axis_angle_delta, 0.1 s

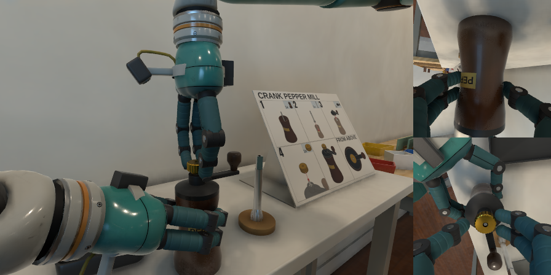R 375 -229 152, 0 -1 -100, 92 -39 0, 32, tips 0 -25 145, 12 24 146, -12 25 146. L 380 -223 76, 14 -90 -41, 99 16 -1, 46, tips 0 31 145, 12 -31 146, -12 -33 146. Base. Camera 177 -62 230, 73 -66 -17, -67 -74 0

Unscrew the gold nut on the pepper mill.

right position: 0.1 0.1 0.0; rotation: 0.00 0.00 -1.00 30.0; gripper: 3.3; thumb: 0.0 0.0 0.0; index: 0.0 0.1 0.0; middle: 0.0 0.0 0.1
left position: 0.0 0.0 0.0; rotation: 0.04 -0.99 -0.09 0.4; gripper: 3.2; thumb: 0.0 -3.1 -1.2; index: 0.0 2.6 -0.8; middle: 0.0 2.6 -0.7
base: 0.0 0.0 0.0
